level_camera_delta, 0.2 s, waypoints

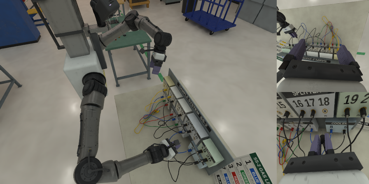R 174 809 287, 78 47 42, 48 0 -88, 14. L 63 509 640, -27 92 -29, -8 28 96, 94. Base. Camera 1033, -5 74 67, 100 6 0

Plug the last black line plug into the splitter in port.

R508500506500501500486 L500500501501499499500 B500500500
